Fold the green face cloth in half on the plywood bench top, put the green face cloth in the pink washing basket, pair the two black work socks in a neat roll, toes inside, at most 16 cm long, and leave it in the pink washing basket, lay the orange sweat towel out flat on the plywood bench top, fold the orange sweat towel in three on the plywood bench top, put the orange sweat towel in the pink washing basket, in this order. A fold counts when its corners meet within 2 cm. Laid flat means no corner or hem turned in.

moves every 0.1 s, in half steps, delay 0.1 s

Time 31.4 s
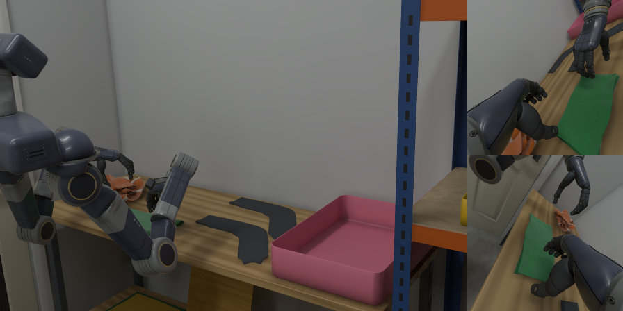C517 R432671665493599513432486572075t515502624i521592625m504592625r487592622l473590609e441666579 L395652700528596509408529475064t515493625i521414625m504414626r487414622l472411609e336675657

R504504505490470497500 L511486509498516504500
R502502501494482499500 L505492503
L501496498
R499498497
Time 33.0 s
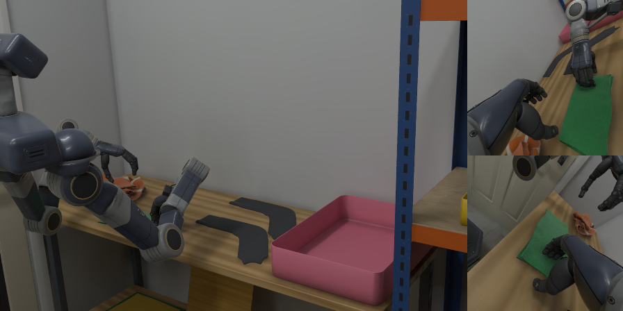C517 R435683669494600505417492556054t515513624i521581625m504582625r487584622l473584611e444661586 L397650702526597505405526485064t515493625i521414625m504414626r487414622l472411609e338671664

R496502500502500501500t500504500i500495500m500495500r500495500
R496502500t500504500i500495500m500495500r500495500
R497502501i500495500m500495500r500494500
R497502501t500503500i500495500m500495500r500494500
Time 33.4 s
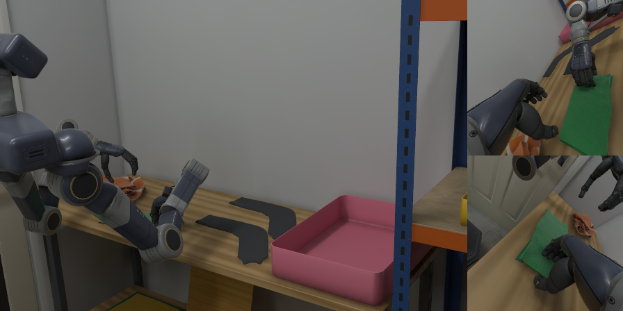C517 R434684669493600506417491555044t515517624i521576625m504577625r487578622l472590609e444661586 L397650702526597505405526485064t515493625i521414625m504414626r487414622l472411609e338671664

R496502500499500502500t500503500i500495500m500495500r500494500
Rt500503500i500495500m500495500r500494500
R498502499t500503500i500494500m500495500r500494500
R498502499500500500500t500504500i500494500m500495500r500494500
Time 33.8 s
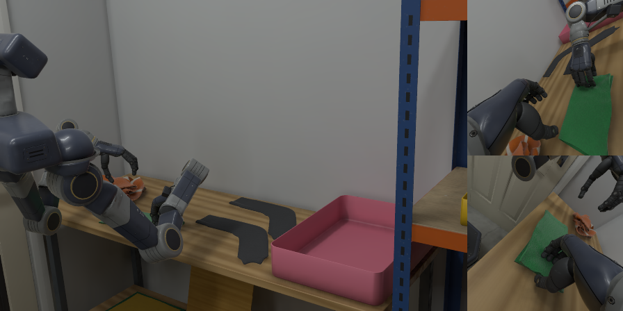C517 R434683670492600505417490555037t515520624i521571626m504572625r487570622l472590609e443661586 L397650702526597505405526485064t515493625i521414625m504414626r487414622l472411609e338671664

R496504500502500501500i500494500m500495500r500494500
Rt500504500i500494500m500495500r500494500
R498504499t500504500i500493500m500495500r500494499
R498504499499500502500t500504500i500493499m500495500r500494499
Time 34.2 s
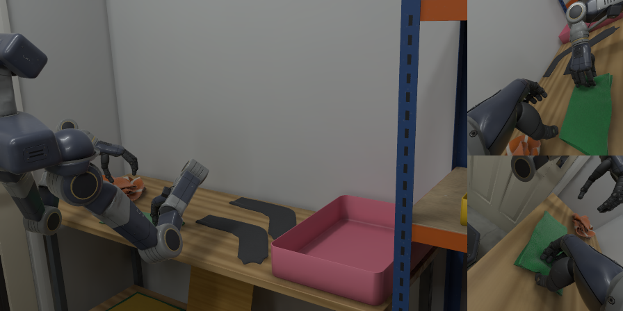C517 R433683670491599507417489555028t515523624i521566626m504567625r488563622l472590609e443661586 L397650702526597505405526485064t515493625i521414625m504414626r487414622l472411609e338671664

R496504498501500503500t500504500i500492499m500495500r500494500
R496504498t500504500i500492499m500495500r500495500
Rt500504500m500495500r500495500
R499504497500500500500t500504500i500494500m500495500r500494500
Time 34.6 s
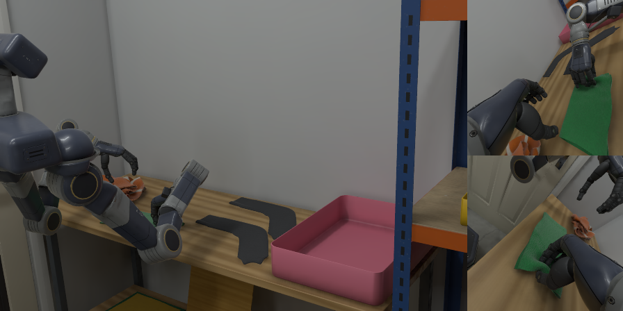C517 R432683670490599507417488555017t515527624i521559626m504561625r488556622l472590609e443661586 L397650702526597505405526485064t515493625i521414625m504414626r487414622l472411609e338671664

Rt500504500i500494500m500495500r500495500
Rt500505500i500493499m500495500r500495500
R499502497t500505500i500492498m500494500r500495500
R496484500499504502500t500506500i500496499m500494500
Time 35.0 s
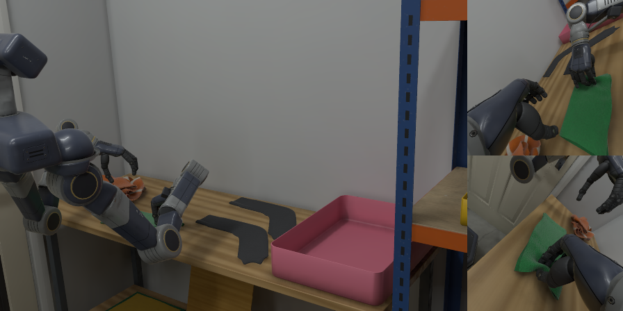C517 R432683671490599508417487555010t515530625i521555627m504556626r488551622l472590609e443661586 L397650702526597505405526485064t515493625i521414625m504414626r487414622l472411609e338671664

R488462505503506504500t500503499m500494499
R481434510504508505500m500493499
R475416512503512506500t501518494i499489496m501495497
R474406513505514507500t503532488i498482493m501492496l501499500
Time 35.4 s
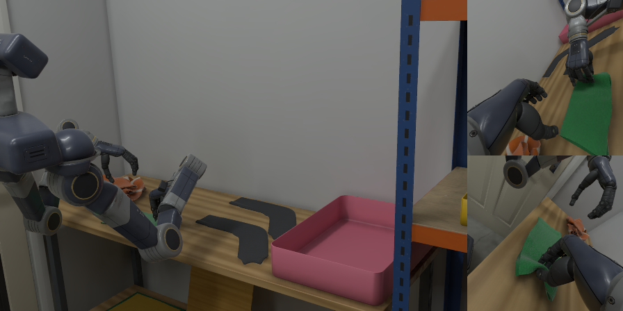C517 R430676672488599510420485558007t515530625i521553626m504551626r488547622l472590609e443660587 L398650702526597504405526485064t515493625i521414625m504414626r487414622l472411609e338671664

R474406513505514507500t505542480i497477489m501490493e513476521
R475406512510518508500l500498500
R478408511513524509500t505540480m502488493l500498501
R476408510512528511500i496477489m503489494l500497501
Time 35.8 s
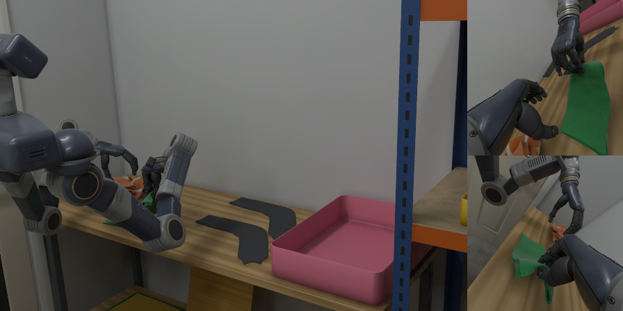C517 R424655676484597516428478566003t515533625i522551626m502551626r487547622l473589609e445656592 L397650702526597505405526485064t515493625i521414625m504414626r487414622l472411609e338671664

R475410512512528511500
R476414510513528509500l501500500
R479420509513526509500t506539480m502487493l500501500
R483436506511520509500
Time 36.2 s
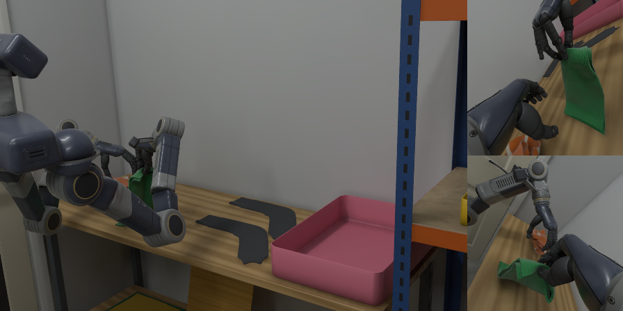C517 R419636679481594529446466577002t514534624i522552626m501552626r487547622l473586610e445654595 L397650702526597505405526485064t515493625i521414625m504414626r487414622l472411609e338671664

R488456505506514506500t506540480l500501500
R495476502
R496492498502502501500
Ri496476488
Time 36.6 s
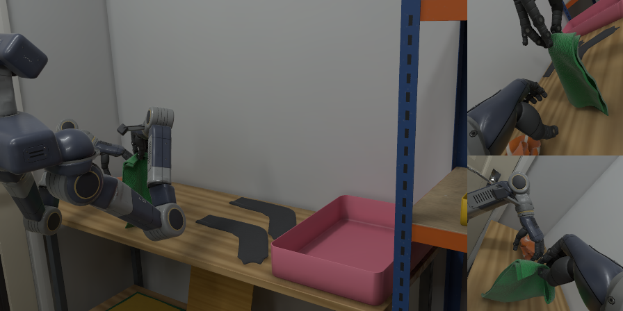C517 R417625681481592535456460580002t513534624i522552626m501552626r487547622l472588610e445651598 L397650702526597505405526485064t515493625i521414625m504414626r487414622l472411609e338671664

hold
hold
hold
hold
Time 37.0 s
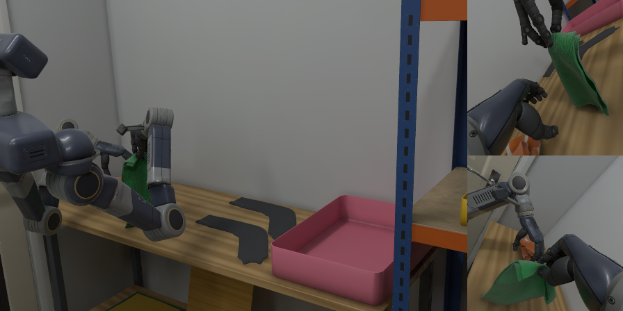C517 R416625681481591536456459580002t513535624i522552626m501552626r487547622l472588610e445651598 L397650702526597505405526485064t515493625i521414625m504414626r487414622l472411609e338671664

hold
hold
hold
hold
